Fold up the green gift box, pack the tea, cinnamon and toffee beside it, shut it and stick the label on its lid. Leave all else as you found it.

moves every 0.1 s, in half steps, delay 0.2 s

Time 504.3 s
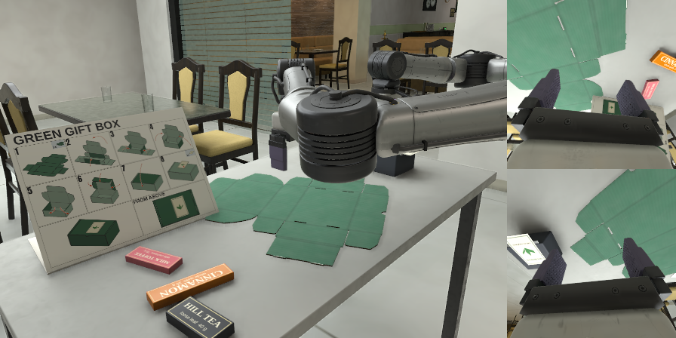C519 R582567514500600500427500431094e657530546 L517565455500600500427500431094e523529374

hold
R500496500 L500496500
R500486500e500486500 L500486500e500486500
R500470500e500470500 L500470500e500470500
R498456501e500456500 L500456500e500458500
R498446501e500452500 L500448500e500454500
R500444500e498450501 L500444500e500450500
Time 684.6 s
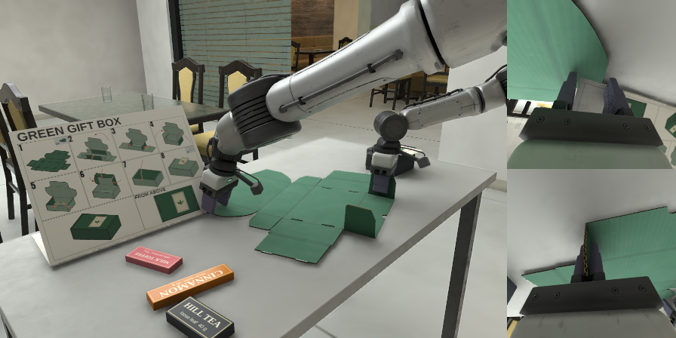C519 R581605505493600497453494412002e662533497 L467605488474595517444500417046e500528408

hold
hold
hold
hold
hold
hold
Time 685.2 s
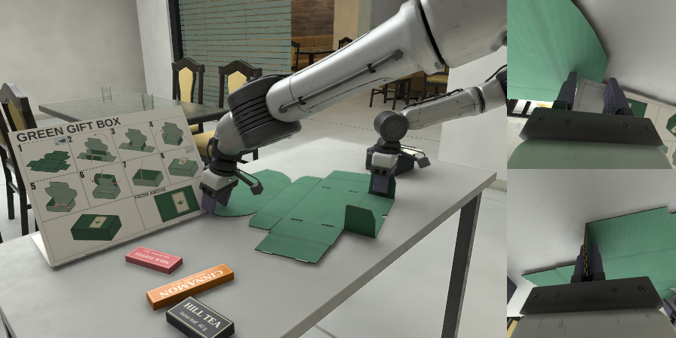C519 R582605505493600497453494412002e662533497 L467605488474595517444500417046e500528408

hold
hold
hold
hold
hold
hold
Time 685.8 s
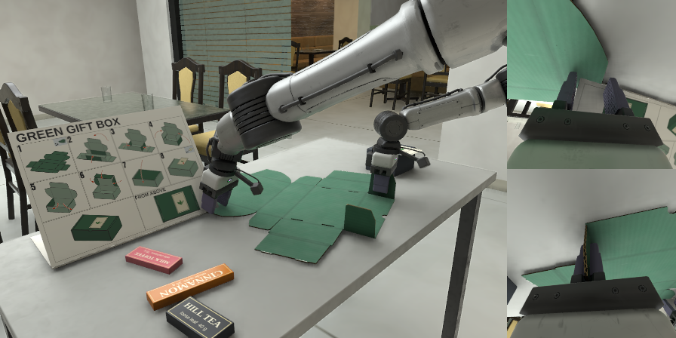C519 R581605505493600497453494412002e662533497 L467605488474595517444500417045e500528408

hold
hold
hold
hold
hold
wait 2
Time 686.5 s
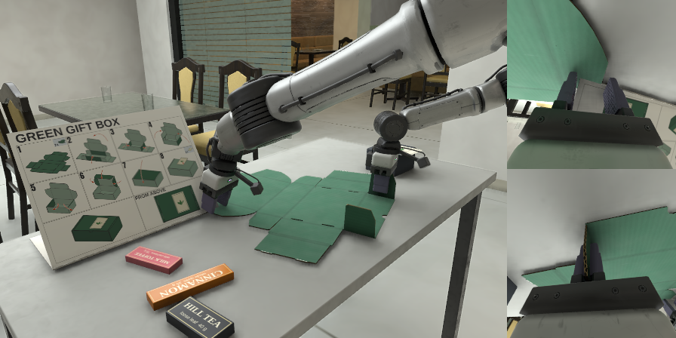C519 R581605505493600497453494412002e662533497 L467605488474595517444500417045e500528408

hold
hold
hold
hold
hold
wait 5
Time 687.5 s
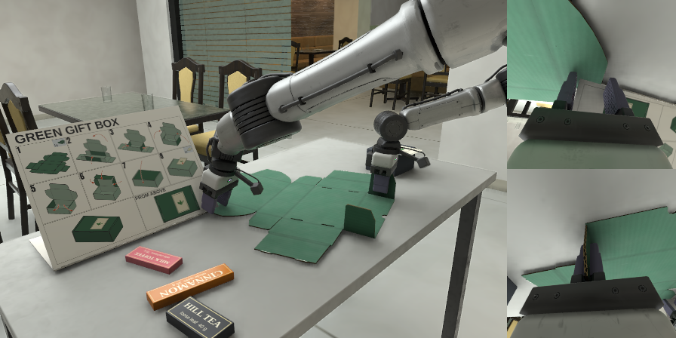C519 R581605505492600497452494412002e662533497 L467605488474595517444500417045e500528408

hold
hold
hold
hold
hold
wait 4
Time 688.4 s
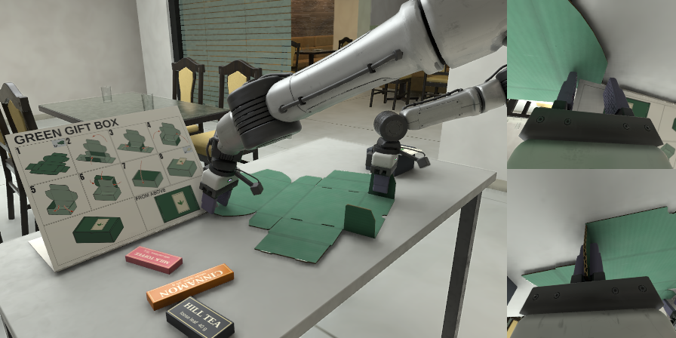C519 R581605505493600497452494412002e662533497 L467605488474595517444500417045e500528408

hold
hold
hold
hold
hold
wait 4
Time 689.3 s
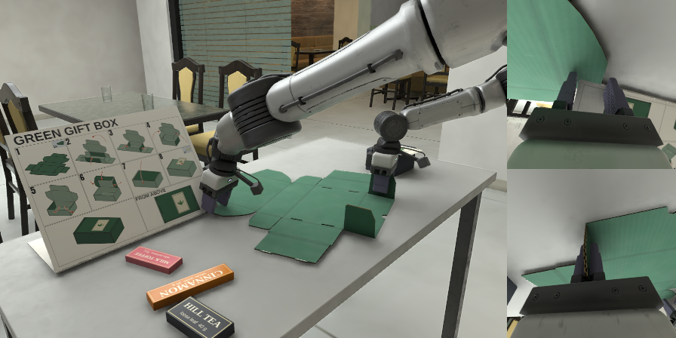C519 R582605505493600497452494412002e662533497 L467605488474595517444500417045e500528408

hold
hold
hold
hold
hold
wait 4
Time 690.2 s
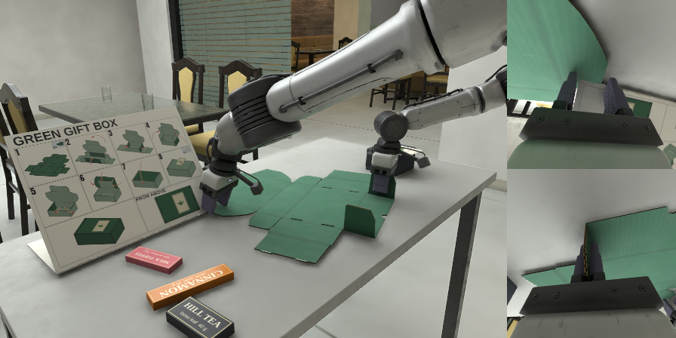C519 R582605505493600497452494412002e662533497 L467605488474595517444500417045e500528408

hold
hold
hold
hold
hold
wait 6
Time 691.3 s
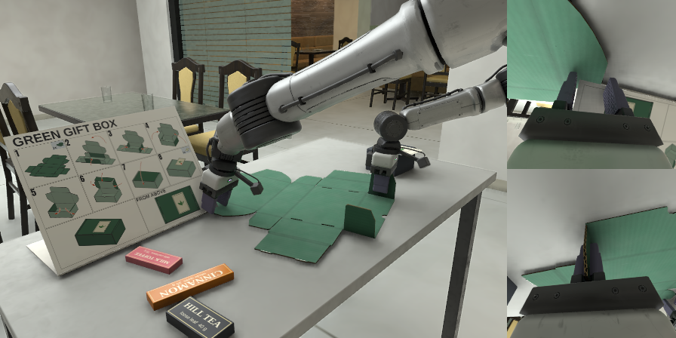C519 R581605505493600497452494412002e662533497 L467605488474595517444500417045e500528408

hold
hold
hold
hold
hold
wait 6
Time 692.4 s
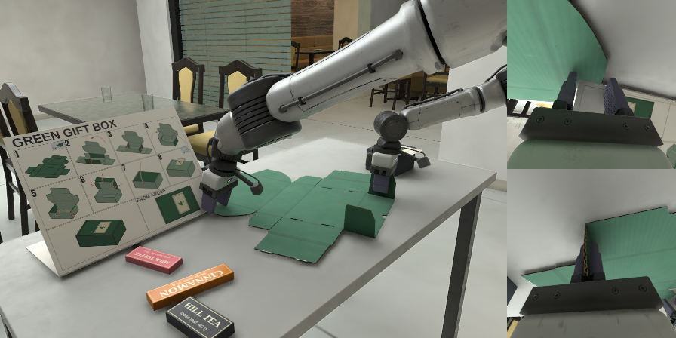C519 R581605505492600497452494412002e662533497 L467605488474595517444500417045e500528408

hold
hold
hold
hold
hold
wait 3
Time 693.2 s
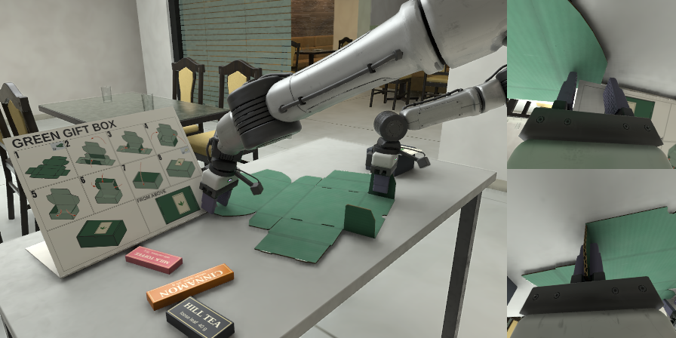C519 R581605505492600497452494412002e662533497 L467605488474595517444500417045e500528408

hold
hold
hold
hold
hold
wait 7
